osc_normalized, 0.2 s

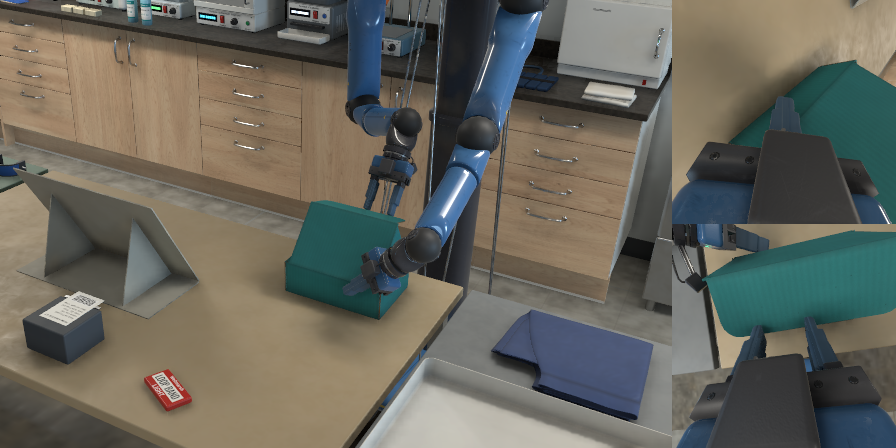R 411 43 190, 59 5 -81, 9 -100 0, 52. L 609 90 73, 12 -71 -69, -49 -65 58, 0. Base. Camera 1919 873 1007, -75 -48 -45, -55 84 3

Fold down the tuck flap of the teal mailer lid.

[0.039, 0.000, -0.155, 0.000, 0.000, 0.000, -0.10, 0.000, 0.000, 0.000, 0.000, 0.000, 0.000, 0.99, 0.000, 0.000, 0.000]
